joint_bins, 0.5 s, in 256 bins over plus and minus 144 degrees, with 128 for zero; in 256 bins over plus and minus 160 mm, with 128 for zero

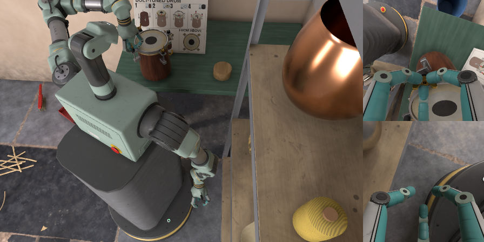R joints 17 19 -109 39 -134 46 117, 87 -314 333, -34 -25 -91, -28 95 -15, 36, tips 0 -26 146, 22 13 147, -22 13 147. L joints 108 56 -101 121 -113 108 101, 409 266 991, -1 -1 -100, 32 95 -1, 10, tips 0 14 131, 10 -5 131, -12 -7 131. Torso joints 338. Base. Camera -249 -478 1839, 43 31 -85, 53 -85 -4

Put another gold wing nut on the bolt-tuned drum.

128 128 128 128 128 128 128 64 128 128 128 128 128 128 128 128 128 131 127 124 128 130 125 74 0 128 128 128 128 128 128 128 128 128 128 128 128 128
